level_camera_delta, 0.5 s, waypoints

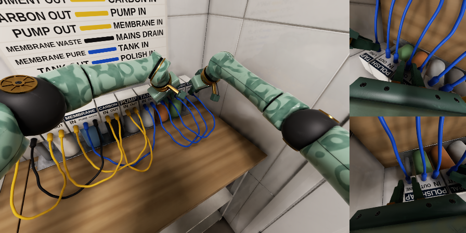R 85 337 595, -32 77 55, -86 0 -51, 21. L -23 339 534, 15 83 53, -78 43 -45, 18. Base. Head -5 39. Camera 490, 0 63 78, 100 0 0

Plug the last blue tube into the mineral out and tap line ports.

R525417454500500500529 L523413453500500500532 B500500500 E499501
